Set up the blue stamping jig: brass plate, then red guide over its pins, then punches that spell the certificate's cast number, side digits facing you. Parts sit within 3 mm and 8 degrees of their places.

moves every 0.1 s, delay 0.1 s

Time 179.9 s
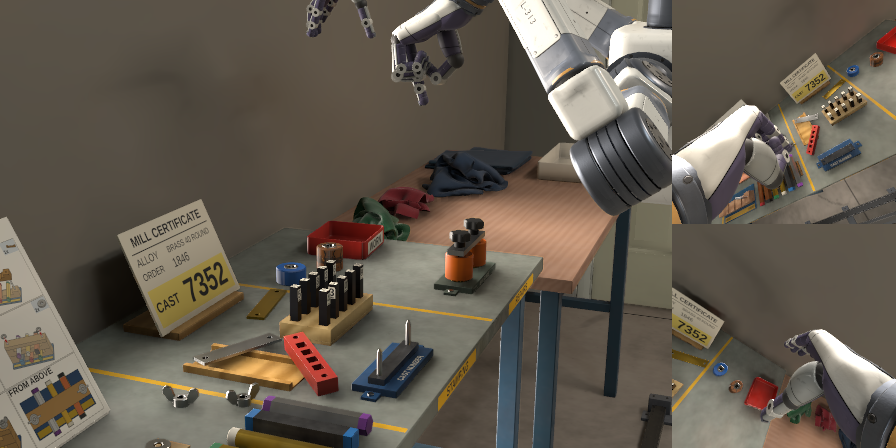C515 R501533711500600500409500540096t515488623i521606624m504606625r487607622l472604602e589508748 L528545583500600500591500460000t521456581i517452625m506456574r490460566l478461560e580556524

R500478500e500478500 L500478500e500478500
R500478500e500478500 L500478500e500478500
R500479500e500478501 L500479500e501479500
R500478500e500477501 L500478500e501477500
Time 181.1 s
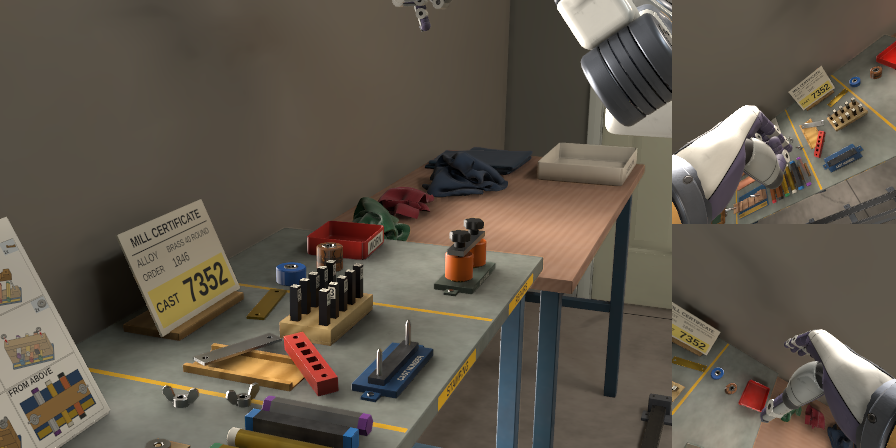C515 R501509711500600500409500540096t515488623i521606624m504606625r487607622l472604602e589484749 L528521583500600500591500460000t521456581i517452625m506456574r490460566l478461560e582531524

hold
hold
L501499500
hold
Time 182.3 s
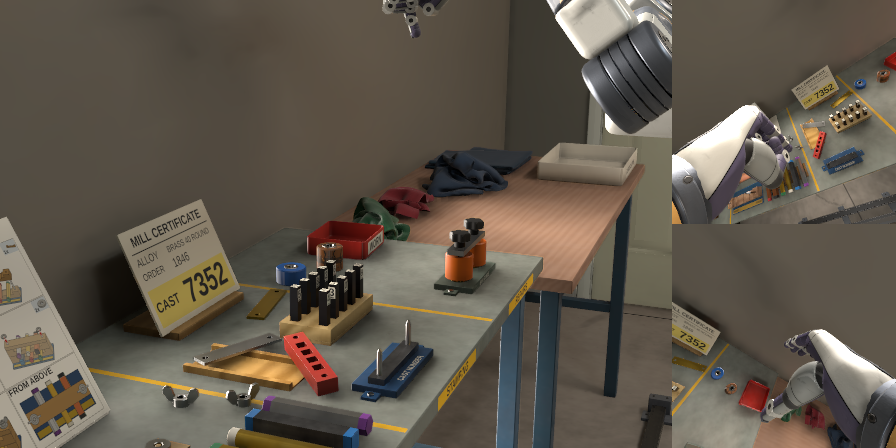C515 R501509711500600500409500540096t515488623i521606624m504606625r487607622l472604602e589484749 L524524581502600506594500467000t521456581i517452625m506456574r490460566l478461560e582534524

L485513491505493498500e502511501
L484515490506493498500e503514501
L482518490506492498500e502515502
L480520490506491497500e501516502
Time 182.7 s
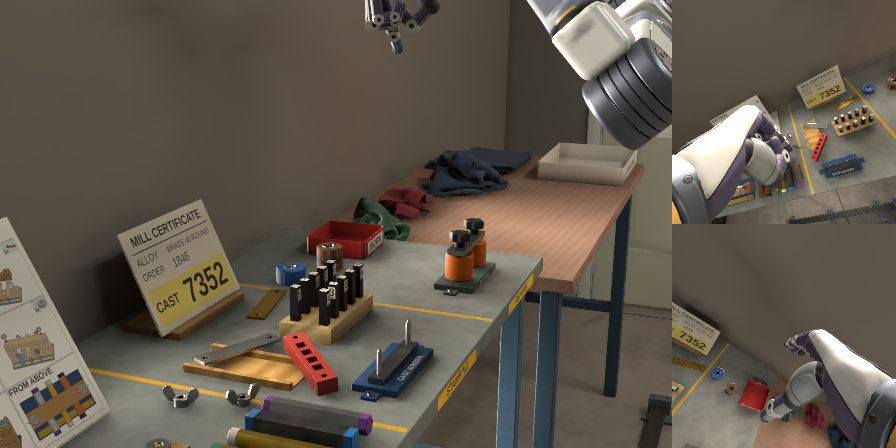C515 R501509711500600500409500540096t515488623i521606624m504606625r487607622l472604602e589484749 L517530577504599514597499476000t521456581i517452625m506456574r490460566l478461560e583539525

L479523491506491497500e499516504
L478527492507491497500e499519505
L477530494507491497500e498520506
L476533496506491496500e496521507
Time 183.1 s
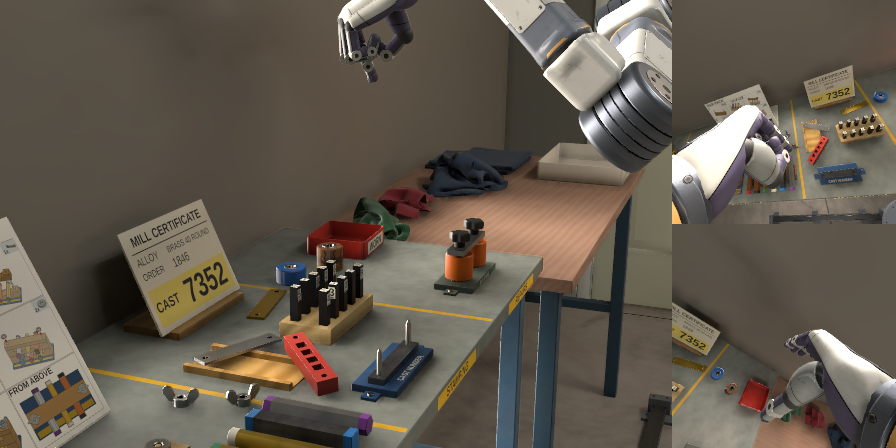C515 R501509711500600500409500540096t515488623i521606624m504606625r487607622l472604602e589484749 L510539575506597523599497487000t521456581i517452625m506456574r490460566l478461560e583544526

L475535499506492496500e494521508
L475539502506493496500e493522510
L475541506505493495500e490523512
L475542511504494495500e489522513
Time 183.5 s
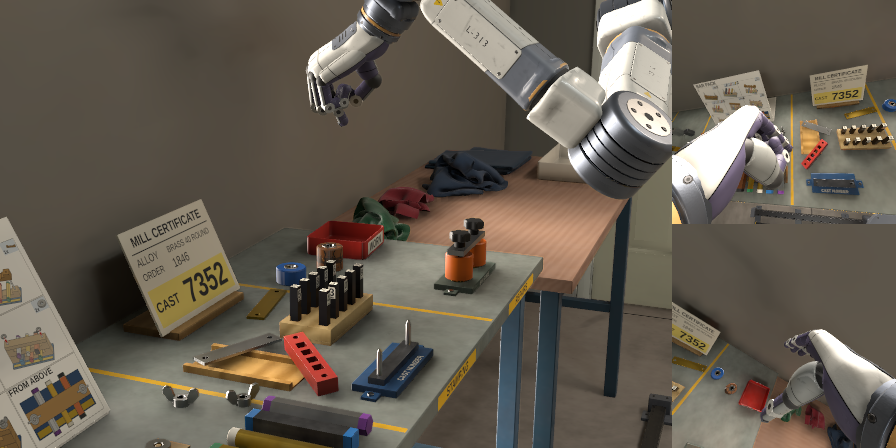C515 R501509711500600500409500540096t515488623i521606624m504606625r487607622l472604602e589484748 L498556575510594533599490498000t521456581i517452625m506456574r490460566l478461560e580555530

L476544516504495496500e487522515
L476545520503496496500e487522516
L477544525502497496500e484521518
L478543530501498496500e482519519
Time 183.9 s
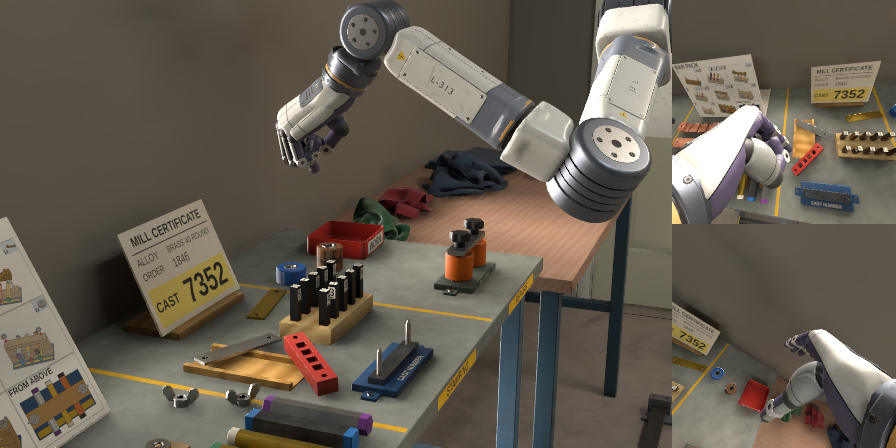C515 R501509711500600500409500540096t515488623i521606624m504606625r487607622l472604602e589484748 L490571582514592537599484503000t521456581i517452625m506456574r490460566l478461560e576561535

L479542535500499497500e481517520
L480540538499500498500e480515521
L482537541498502499500e479513523
L483534543497503499500e478511523
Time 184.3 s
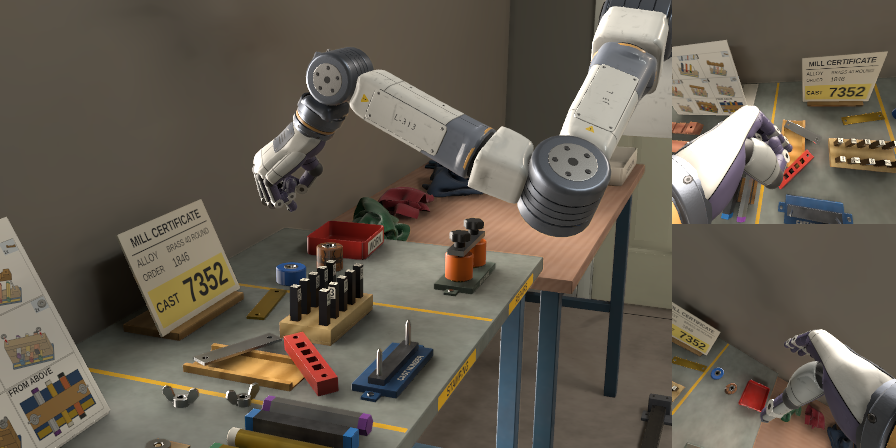C515 R501509711500600500409500540096t515488623i521606624m504606625r487607622l472604602e589484748 L481590598518591536598479503000t521456581i517452625m506456574r490460566l478461560e565570545

L485531544496503500500e478508523
L486529545496504501500e478506523
L488525545495505502500e479504523
L489521544494505503500e478501523
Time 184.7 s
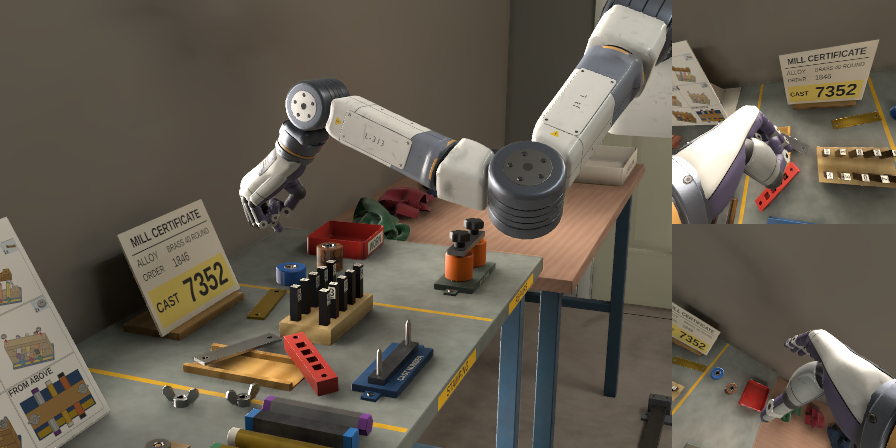C515 R501509711500600500409500540096t515488623i521606624m504606625r487607622l472604602e589484748 L475602616520593530598480499000t521456581i517452625m506456574r490460566l478461560e556572555

L490518542494506504500e479499522
L491515540494506505500e480497521
L492513537494506505500e481496520
L492510534494506506500e482495519
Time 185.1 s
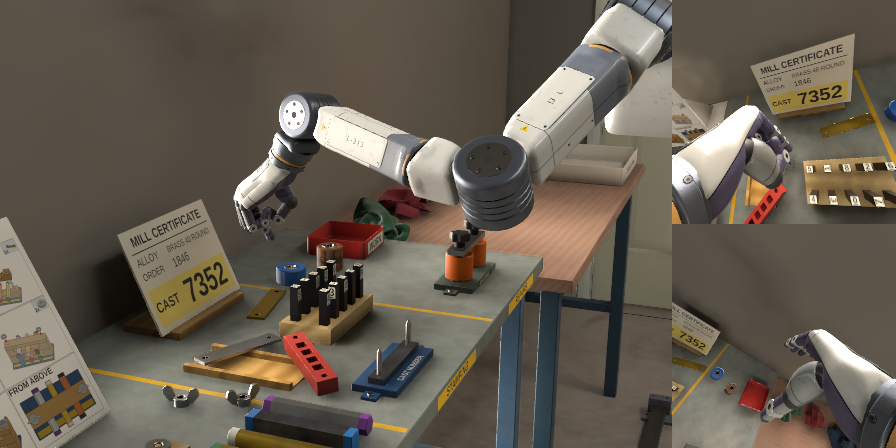C515 R501509711500600500409500540096t515488623i521606624m504606625r487607622l472604602e589484748 L471608632516597520599485492000t521456581i517452625m506456574r490460566l478461560e548571564

L492508531493506506500e484494518
L493506528494505506500e485493517
L494504525494505506500e486492516
L494503521494505506500e488492513
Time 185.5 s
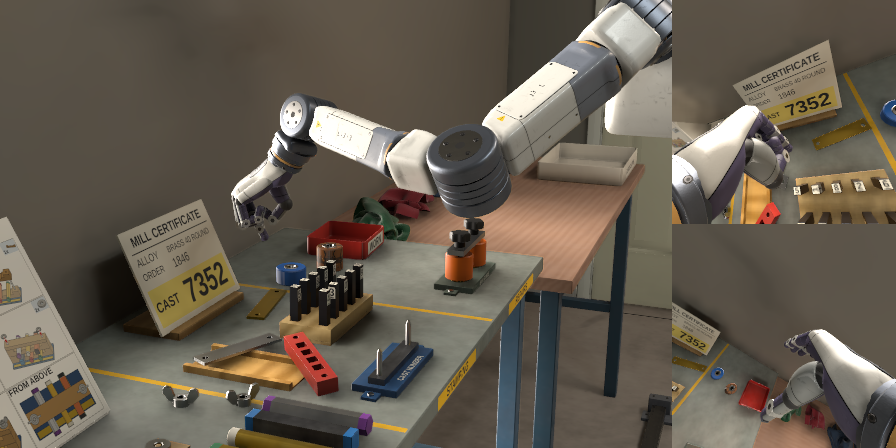C515 R501509711500600500409500540096t515488623i521606624m504606625r487607622l472604602e589484748 L468611643509599510599492485000t521456581i517452625m506456574r490460566l478461560e541568571

L495502518495505505500e489493512
L495502515496504504500e491494510
L496501513496503504500e492494509
L496500510497502504500e494495507
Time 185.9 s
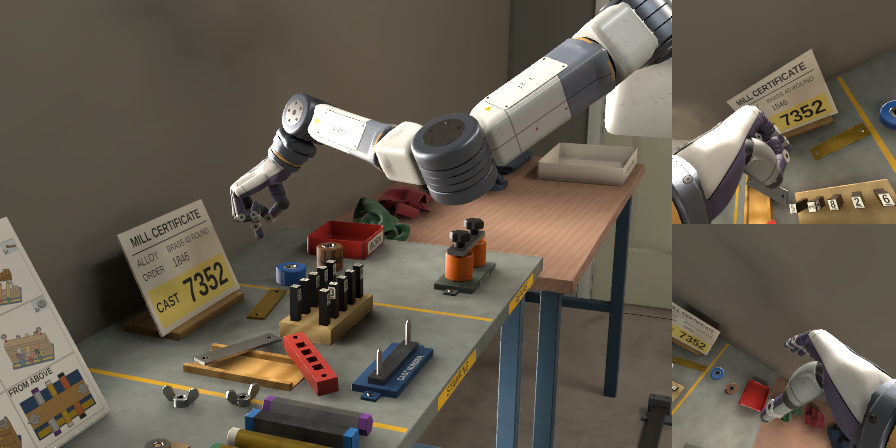C515 R501509711500600500409500540096t515488623i521606624m504606625r487607622l472604602e589484749 L466612649504600504598497480000t521456581i517452625m506456574r490460566l478461560e538566575

L497500507498502503500e496496505
L498500504498502502500e497497503
L499499503
R500500500
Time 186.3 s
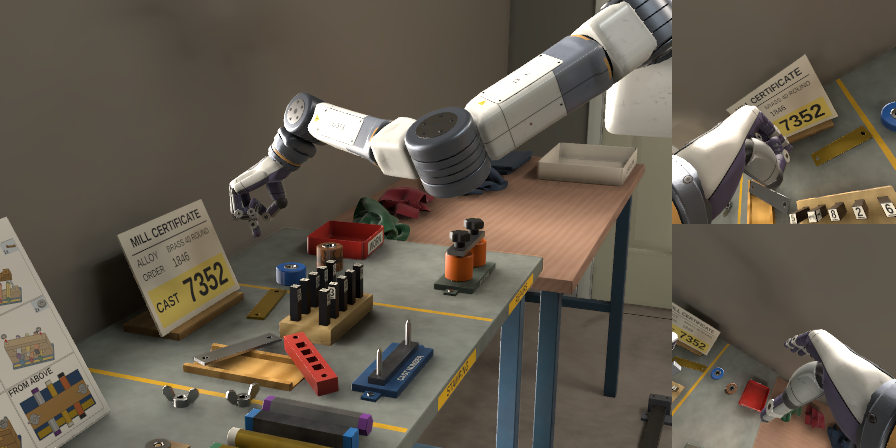C515 R501509711500600500409500540096t515488623i521606624m504606625r487607622l472604602e589484749 L465612652500600500597500478000t521456581i517452625m506456574r490460566l478461560e536564577

hold
hold
L501508500
L501518500
L500535500
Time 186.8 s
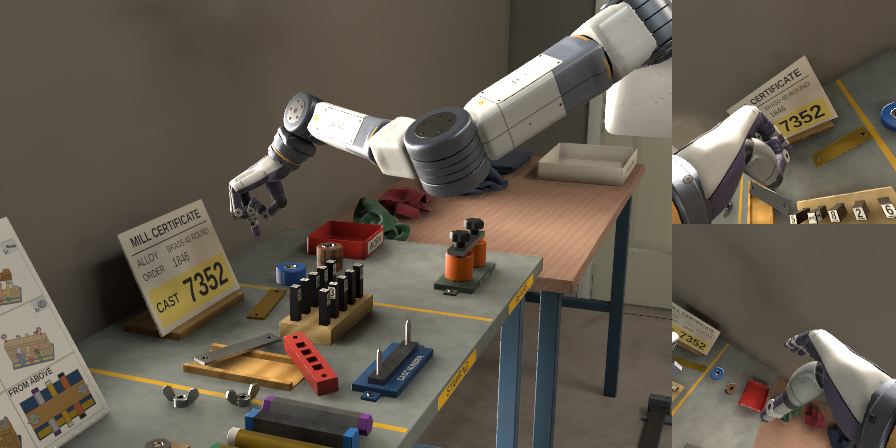C515 R501509711500600500409500540096t515488623i521606624m504606625r487607622l472604602e589484749 L465614652500600500597500477000t521456581i517452625m506456574r490460566l478461560e537566578

L500547499500499500500
L501555499
L500552500
L500540500
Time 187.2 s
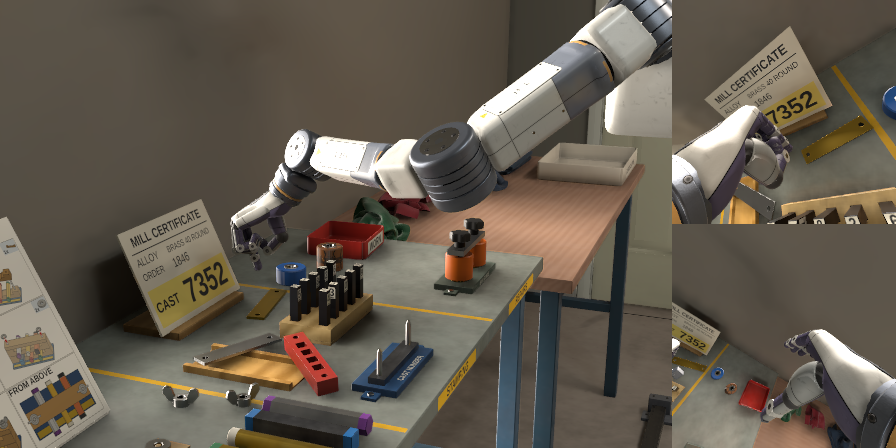C515 R501509711500600500409500540096t515488623i521606624m504606625r487607622l472604602e589484748 L465630652501600500598499478000t521456581i517452625m506456574r490460566l478461560e539571581

L501527500e503507507
L500512500
L500504500
hold
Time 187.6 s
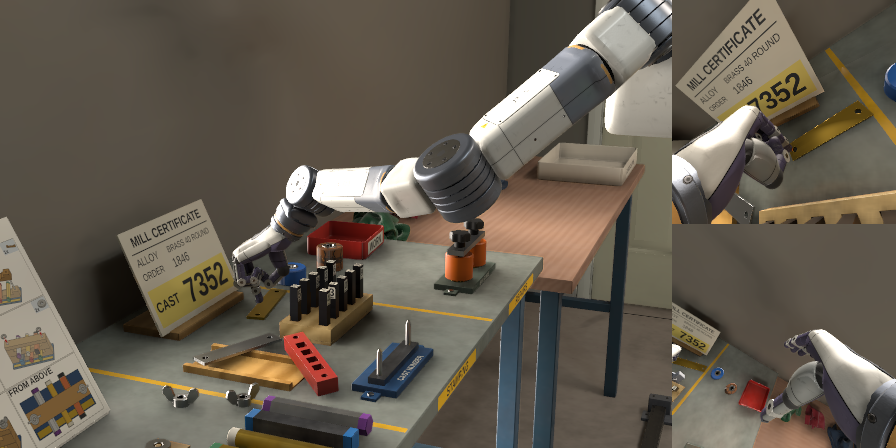C515 R501509711500600500409500540096t515488623i521606624m504606625r487607622l472604602e589484749 L465642652500600500598500478000t521456581i517452625m506456574r490460566l478461560e541575584

hold
L498506498500500501500
L496511497
L497516497
L498515499500499500500
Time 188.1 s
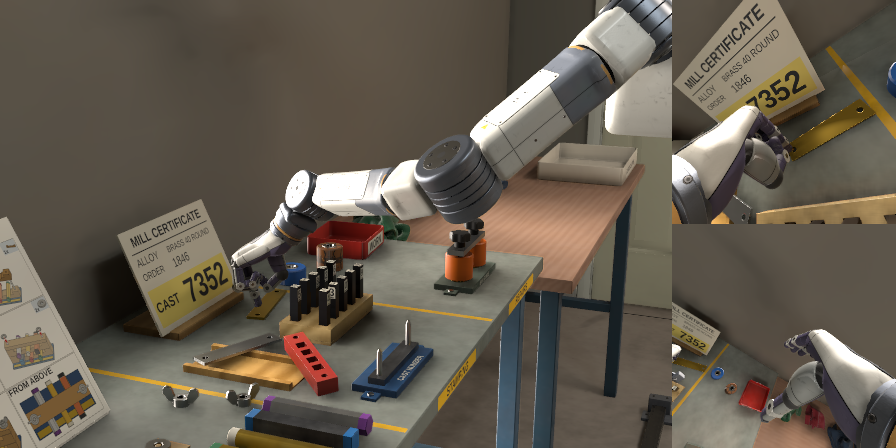C515 R501509711500600500409500540096t515488623i521606624m504606625r487607622l472604602e589484749 L464645651499600500598500478000t521456581i517452625m506456574r490460566l478461560e541576585

L500513500
L501509500
L503509498500499500500
L504508496500497499500i500497501
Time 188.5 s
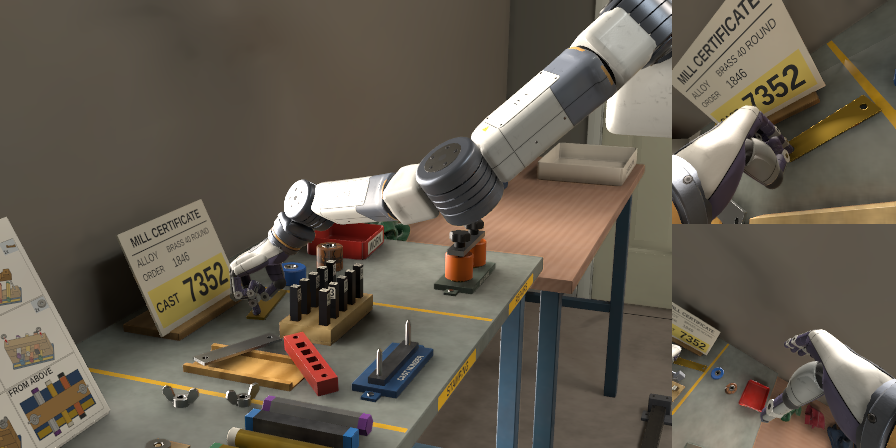C515 R502508711500600500409500540096t515488623i521606624m504606625r487607622l472604602e589483749 L463647651499600500598501479000t521456581i518454624m506456574r490460566l478461560e541577586

L507507491500493499500
L509507487499489499500i500498501
L511506483499488499500i499498501
L511506483499488499500i499498500
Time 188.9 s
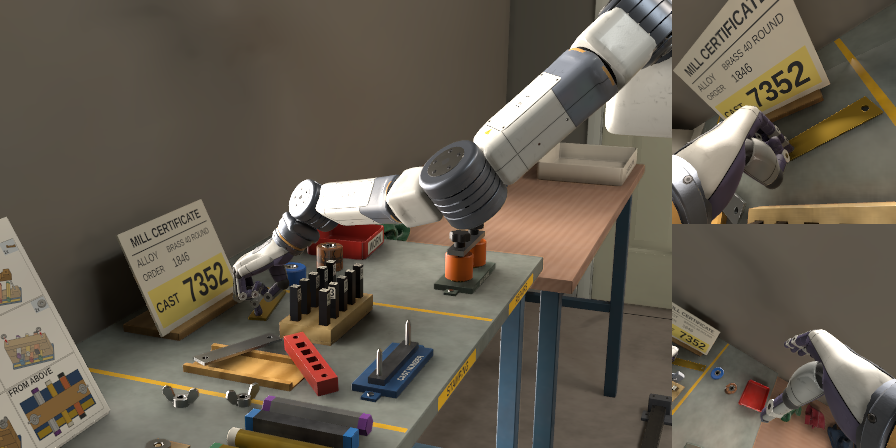C515 R501509711500600500409500540096t515488623i521606624m504606625r487607622l472604602e589484749 L465647649498600501599502490000t521456581i518453624m506456574r490460566l478461560e544578584

L511506483499488499500i499498501
L510506485499489499500i500499500
L507506488i499497501
L505505491i499498501
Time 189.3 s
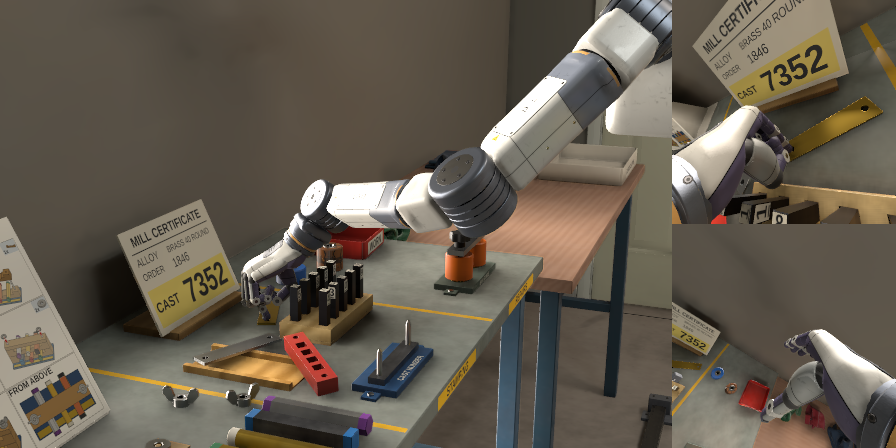C515 R501509711500600500409500540096t515488623i521606624m504606625r487607622l472604602e589484749 L469647644498600501600502503000t521456581i517453624m506456574r490460566l478461560e546580581

L503501495
L502494496
L500479498i499497501e495490491
L500462500i500499500e492485488
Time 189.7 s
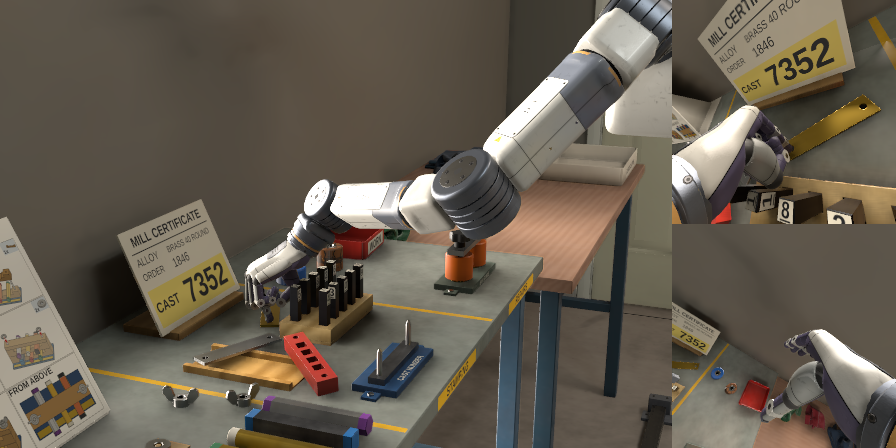C515 R501509711500600500409500540096t515488623i521606624m504606625r487607622l472604602e589484749 L470646641499600500600501505000t521456581i517452625m506456574r490460566l478461560e546578578

L500452501i500501500e492483488
L501449500e492483489
L500460500
L500474500
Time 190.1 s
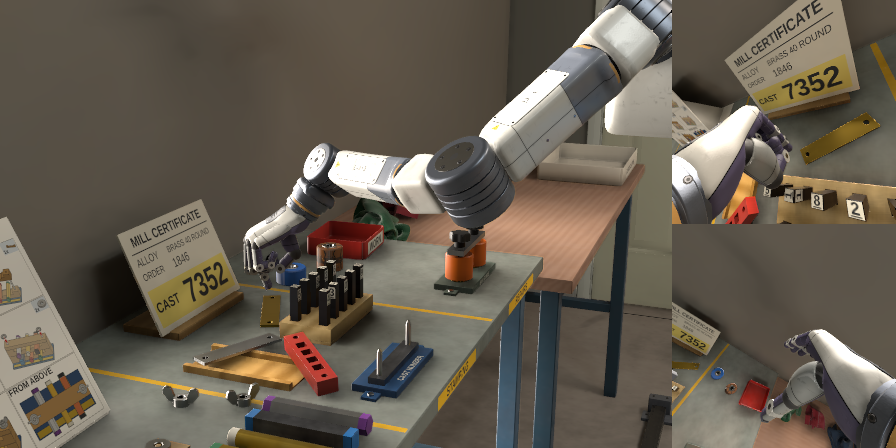C515 R501509711500600500409500540096t515488623i521606624m504606625r487607622l472604602e589484748 L470627641499600500600501505000t521456581i517452625m506456574r490460566l478461560e543572573

L499488500
hold
L500500500
hold
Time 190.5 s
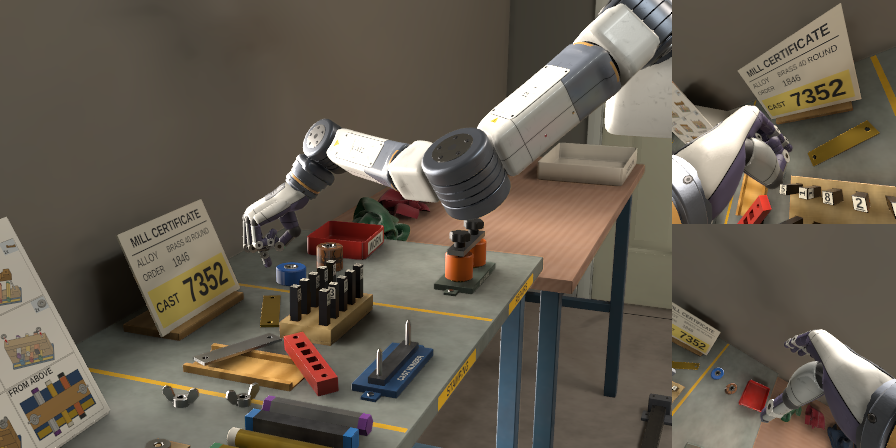C515 R501509711500600500409500540096t515488623i521606624m504606625r487607622l472604602e589484748 L470622641499600500600501505000t521456581i517452625m506456574r490460566l478461560e542571573

hold
Lt500500502i500497501
Lt499501515i498483504
Lt497517537i497463504
Lt495545541i498452499l501500500
Lt496552528
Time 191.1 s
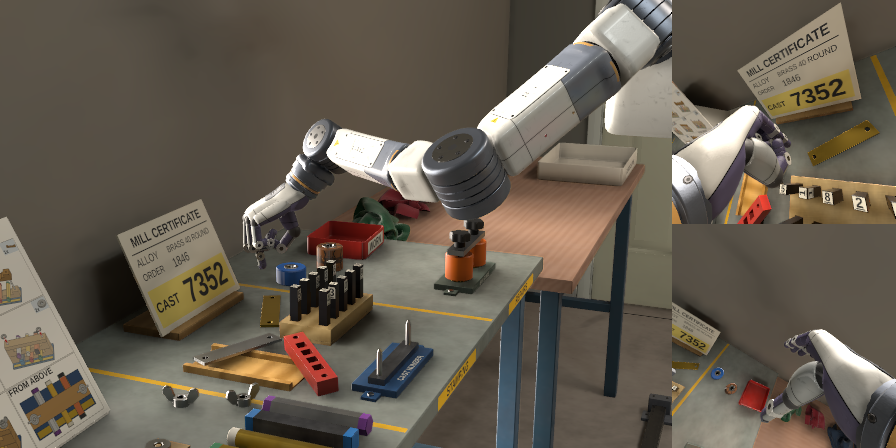C515 R501509711500600500409500540096t515488623i521606624m504606625r487607622l472604602e589484748 L470622641499600500600501505000t520457596i515436628m506456574r490460566l478461560e542571573

Li501475495
Lt499520498
Lt499508498
hold
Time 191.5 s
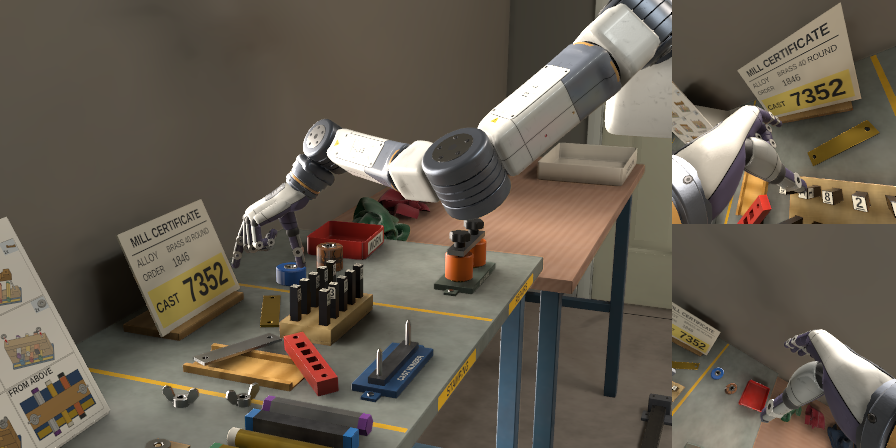C515 R501509711500600500409500540096t515488623i521606624m504606625r487607622l472604602e589484748 L470622641499600500600501505067t516508624i515396624m506456574r490460566l478461560e542571573

Lt500491501i500509502
L500501502t500489501i500517498
L500503506t500486501
L499506511t500490497i500512491
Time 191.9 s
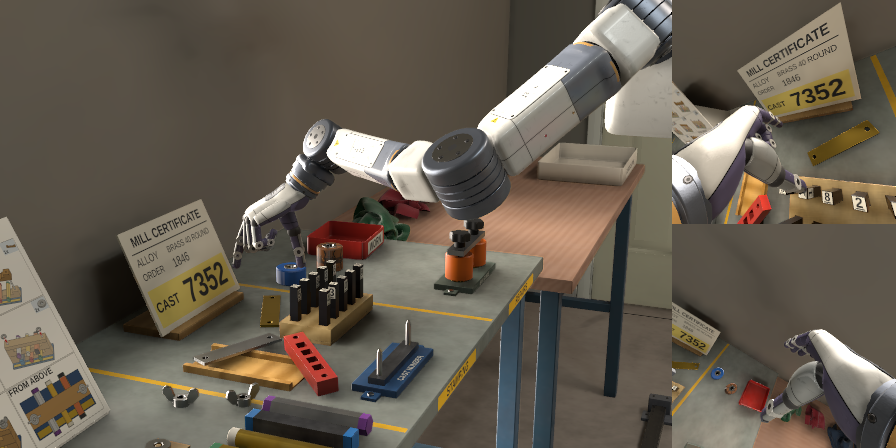C515 R501509711500600500409500540096t515488623i521606624m504606625r487607622l472604602e589484748 L470623642499600500600501505055t515503624i515408625m506456574r490460566l478461560e542571574

L499508516t500489490i501512484
L498511522t501487483i501511486
L498514526i500503492
L498518527500501499500i500502498
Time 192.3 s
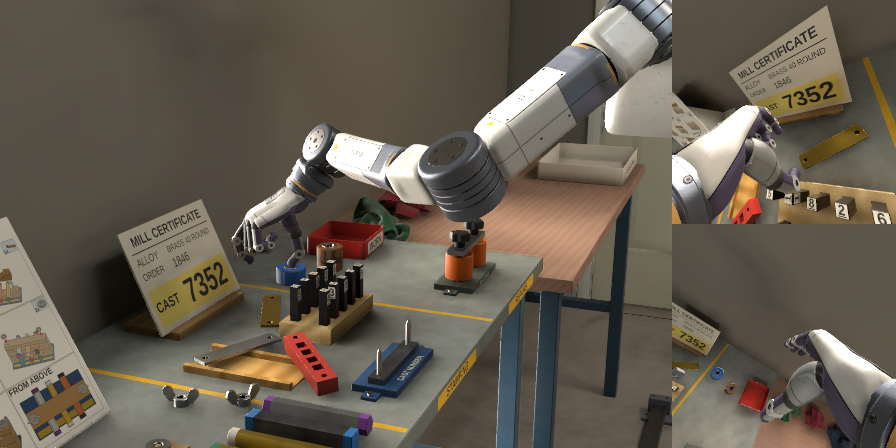C515 R501509711500600500409500540096t515488623i521606624m504606625r487607622l472604602e589484748 L470626649499600500600501505032t516487613i516423608m506456574r490460566l478461560e541574582

L499523526t500496497
L499526520t499499501i500504499
L500528514t500492499i501510497m500500497r500500498l501499498
L500526507t500498499i500502499m500500499r500499500l501500500
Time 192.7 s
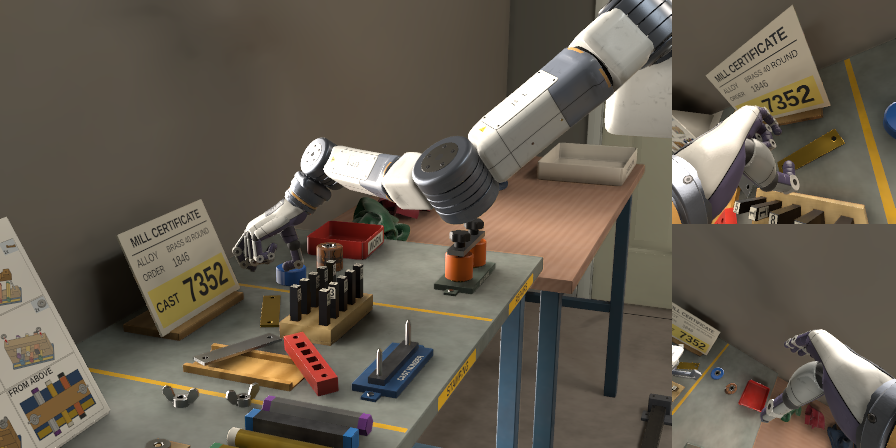C515 R501509711500600500409500540096t515488623i521606624m504606625r487607622l472604602e589484748 L469636659500600500600500504027t516483608i516425607m506456574r490460566l478461560e541578592

L500522503t501494498i501505499m500500498r500499498l500500498
L500515500t500502499i499494501m500500502r500500501l500500501e501501503
L500510500i499496501
hold
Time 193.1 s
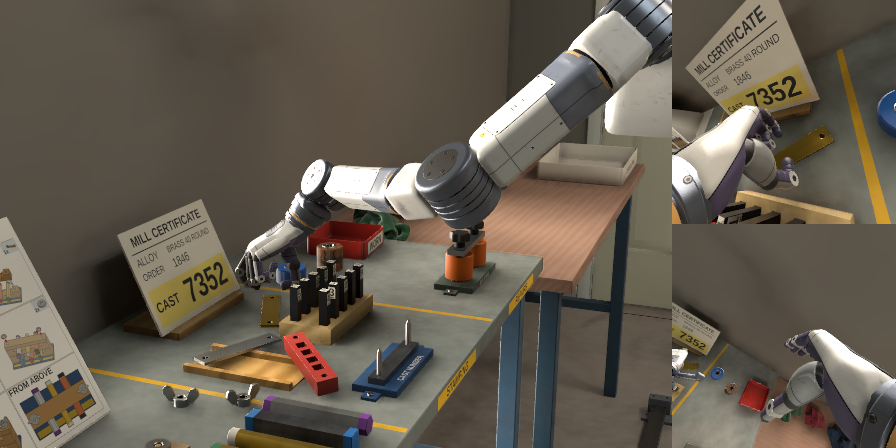C515 R501509711500600500409500540096t515488623i521606624m504606625r487607622l472604602e589483749 L469644660500600500600500504022t516479606i517428607m506456573r490460565l479461559e542579594

hold
hold
L500505499500501500500
L500511499
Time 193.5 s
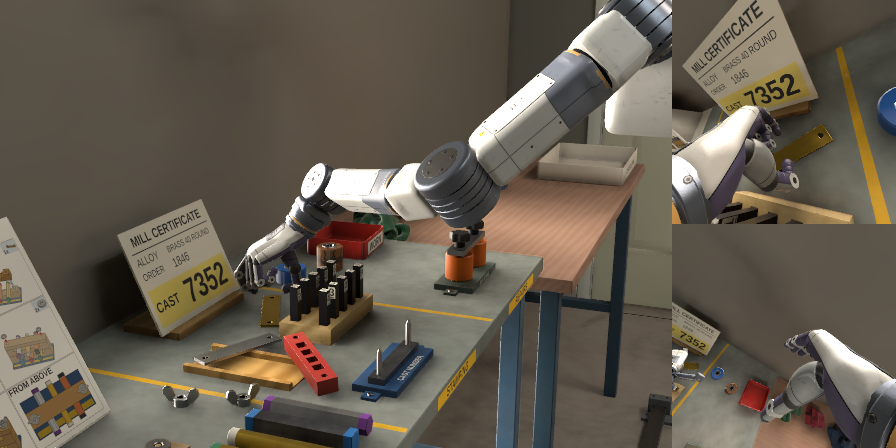C515 R501509711500600500409500540096t515488623i521606624m504606625r487607622l472604602e589484749 L469644660500600500600500504025t516481606i516425607m506456574r490460566l479461559e542579594

L500517499
L500518500
L501516500
L501511500
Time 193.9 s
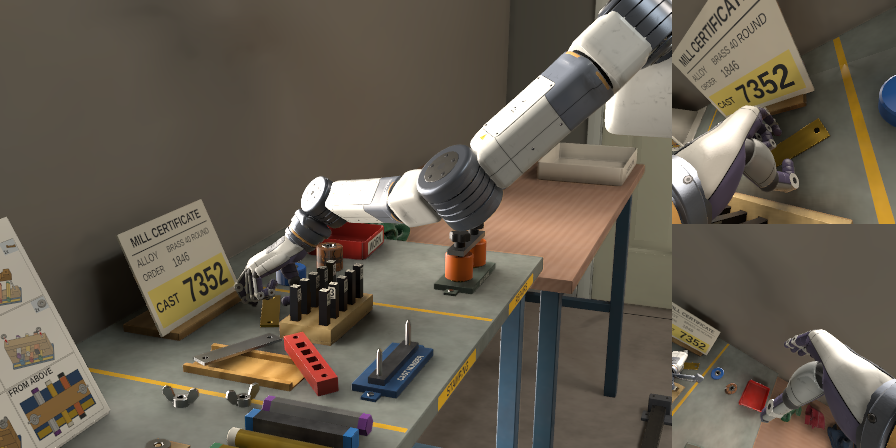C515 R501509711500600500409500540096t515488623i521606624m504606625r487607622l472604602e589484749 L469652660500600500600500503025t516481606i516425607m506456574r490460566l479461559e543581596

hold
hold
L500501500i500499501
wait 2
Lt500496500i500504501
hold
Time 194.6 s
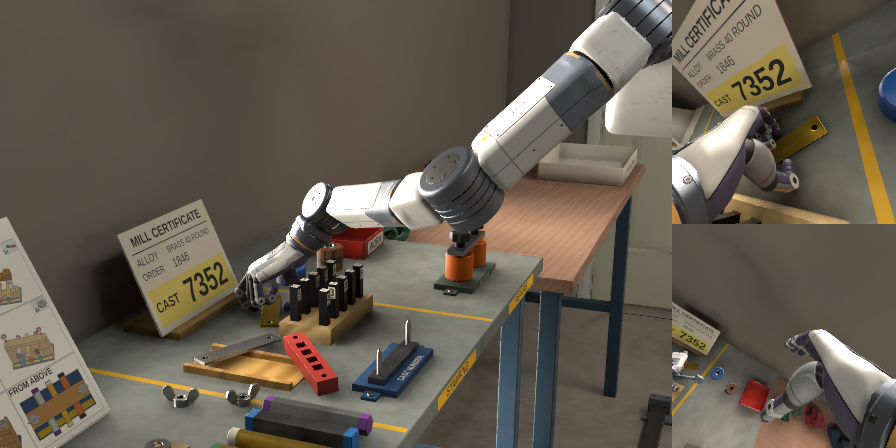C515 R501509711500600500409500540096t515488623i521606624m504606625r487607622l472604602e589484749 L469652659500600500600500503025t516481606i516425607m506456574r490460566l479461559e544582597

Lt501496500i501505500
L500501500500501500500i501505500
Li501505500
Lt499504500i500504500
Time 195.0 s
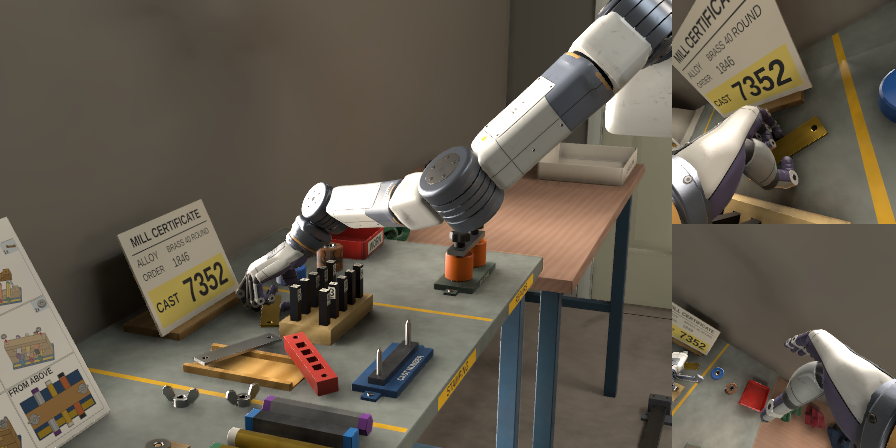C515 R501509711500600500409500540096t515488623i521606624m504606625r487607622l472604602e589484749 L469653660500600500600500503019t517477606i517430607m506456574r490460566l479461559e544582597

L500501500t499504500i500504500
L500502500t500497499m500500499r500500499
Lt501491498i501506498m500500497r500500497l500500497
L500503500t501487497i501508496
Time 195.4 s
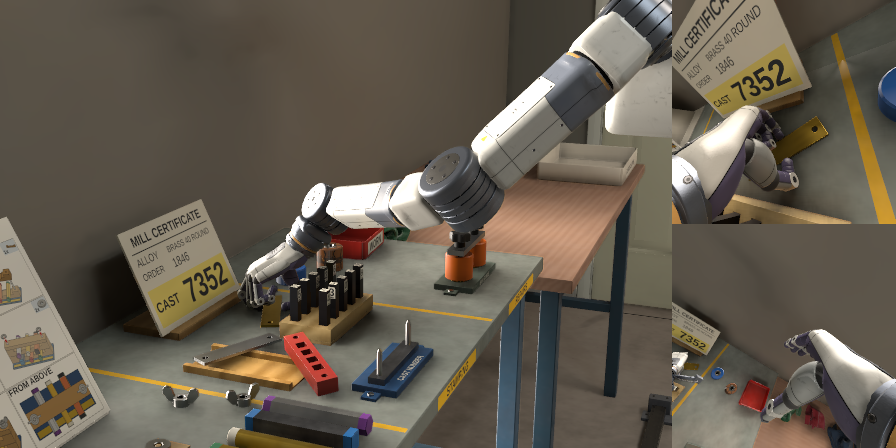C515 R501509711500600500409500540096t515488623i521606624m504606625r487607622l472604602e589484749 L469653660500600500600500502018t516478606i518434607m506456574r490460566l479461559e544582596

Lt501490497m500500497r500500497l501500497
Lt501489497i502511496m500500497r500500497l501499498
Li502511496m500500497l501499498
Lm500500497r500500497l500500498
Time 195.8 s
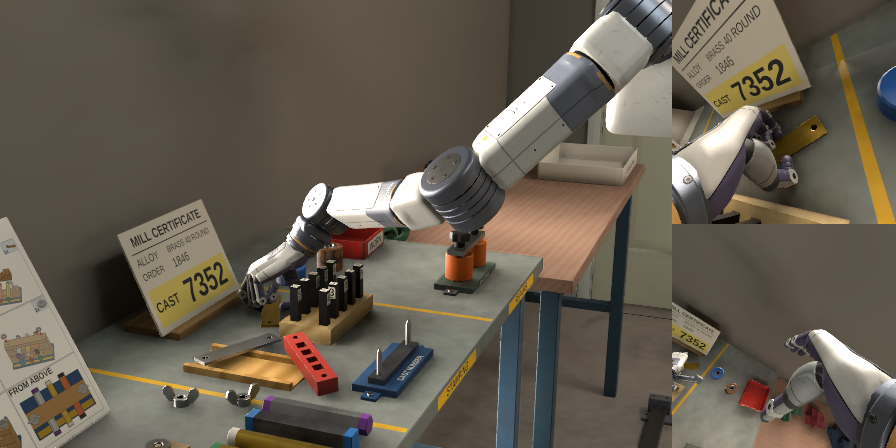C515 R501509711500600500409500540096t515488623i521606624m504606625r487607622l472604602e589484749 L469653660500600500600500502016t517476606i517433607m506456570r490460562l479460556e544582597

Lm500500497r500500497l500500498
hold
Lm500500497r500499497l500499498
hold
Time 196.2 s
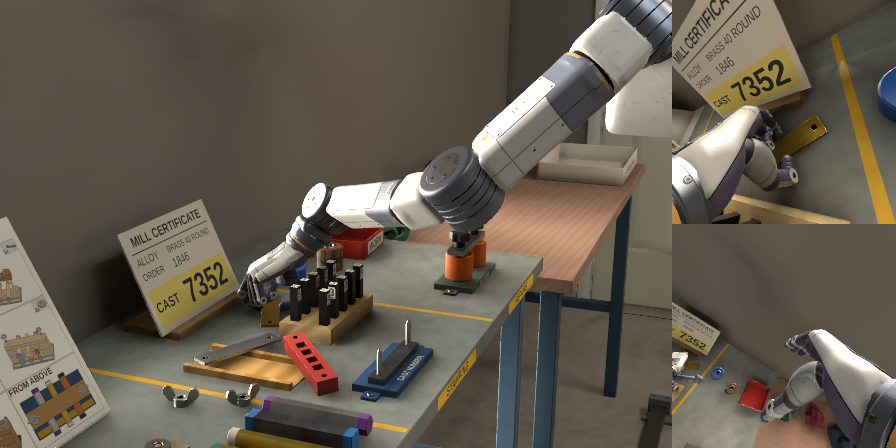C515 R501509711500600500409500540096t515488623i521606624m504606625r487607622l472604602e589484749 L469652660500600500600500502016t517475606i518433607m506456567r491460559l479460553e544582597

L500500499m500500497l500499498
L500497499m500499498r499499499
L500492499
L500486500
